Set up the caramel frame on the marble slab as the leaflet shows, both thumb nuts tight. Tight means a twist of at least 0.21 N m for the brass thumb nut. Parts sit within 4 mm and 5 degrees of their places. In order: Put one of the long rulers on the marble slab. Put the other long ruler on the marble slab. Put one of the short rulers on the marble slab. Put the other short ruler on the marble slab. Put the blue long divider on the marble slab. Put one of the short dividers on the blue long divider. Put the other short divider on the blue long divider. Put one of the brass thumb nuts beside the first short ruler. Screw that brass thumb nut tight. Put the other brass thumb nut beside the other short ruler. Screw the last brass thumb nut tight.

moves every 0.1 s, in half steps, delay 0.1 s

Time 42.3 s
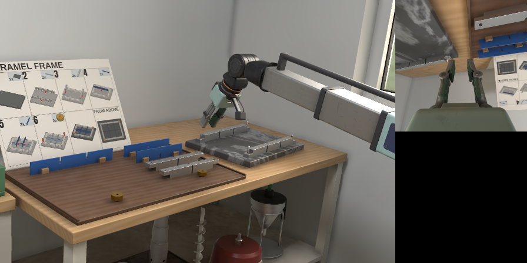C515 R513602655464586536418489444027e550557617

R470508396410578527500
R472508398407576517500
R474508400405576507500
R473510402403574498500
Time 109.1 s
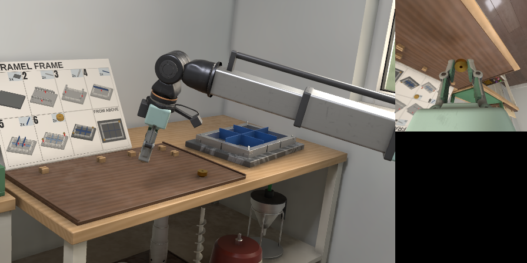C515 R478602575471595515510519402027e518552559

R599486617550426520500
R599488617551428512500
R601492617548428502500
R601494617545430493500
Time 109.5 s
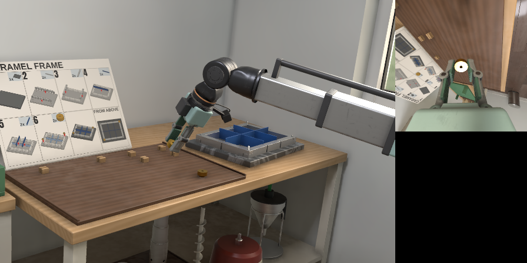C515 R494600595454585524545546423027e543555571

R603498617540430483500
R603502617537430474500
R603506615530428465500
R603508615523428458500
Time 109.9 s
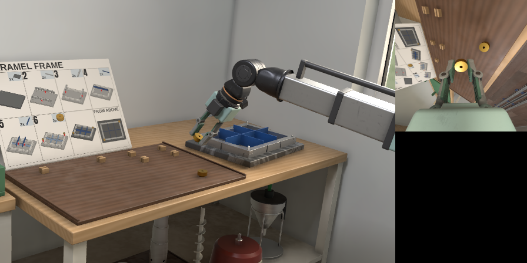C515 R509600612453585525572553454027e555556583

R605512615516426452500
R605514615508424447500
R605514613501422444500
R605514613495420443500
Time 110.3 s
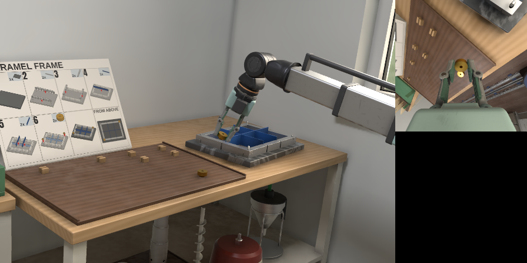C515 R529603634472595514596528500027e563553609

R607514614491420444500
R602514609486422450500
R573510577488444464500
hold
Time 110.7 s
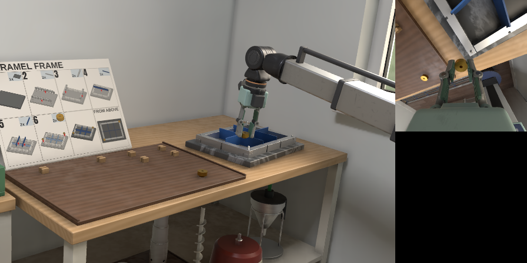C515 R545605651496600501592503540027e564552633

R513502512
R502500502
hold
hold
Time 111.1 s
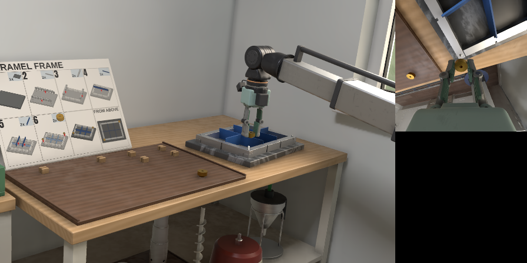C515 R547605653500600500590500544027e563552635

hold
hold
hold
R500502500
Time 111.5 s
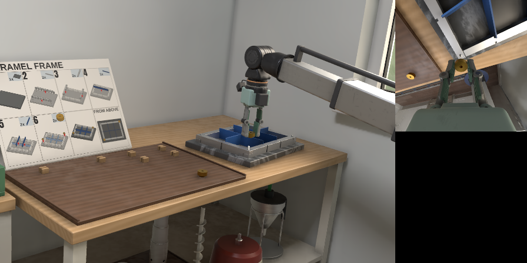C515 R546605653500600500590500544027e563552635

R500506500
R500512500
R500514500
R498514498
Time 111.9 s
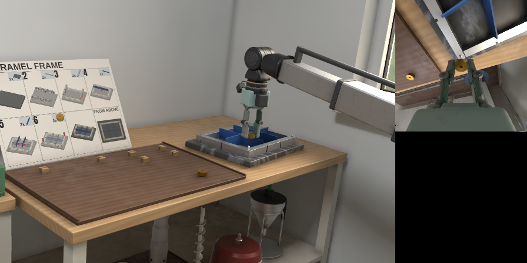C515 R546606653500600500590500544027e563553635

R498514498
R498514500
R500514500
R500514500
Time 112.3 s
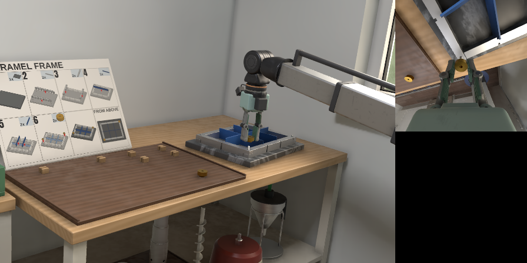C515 R546609653500600500590500544027e563556635

R500514500
R500514500
R500514500
R500516500
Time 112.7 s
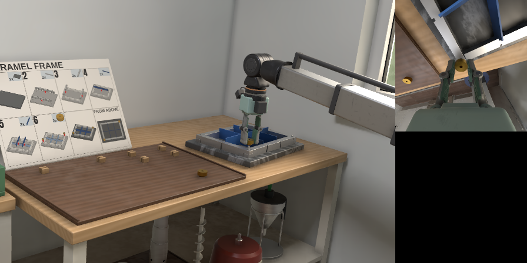C515 R546611653500600500590500544027e563558635

R500516500
R500516500
R500510500
hold
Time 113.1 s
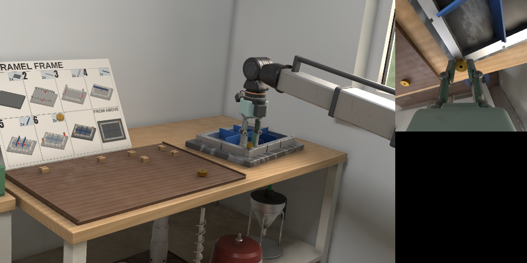C515 R546614653500600500590500544027e563560635

hold
R500502500500544500500
R500502500500590500500
R500502500500626500500
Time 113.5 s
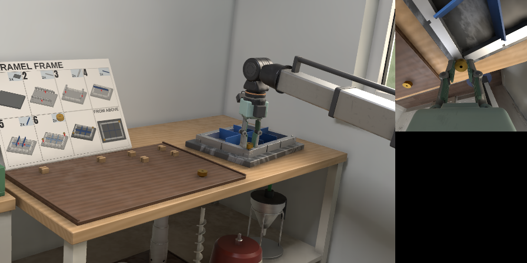C515 R546614653500600500597500526027e563560635

R500502500500638500500
R500502500500642500500
R500502500500644500500
R500502500500644500500
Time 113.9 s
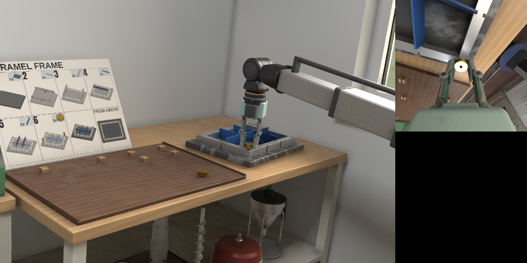C515 R546614653500600500586500449027e563560635

R500502500500644500500
R500502500500644502500
R500502500500642502500
R500502500500642500500
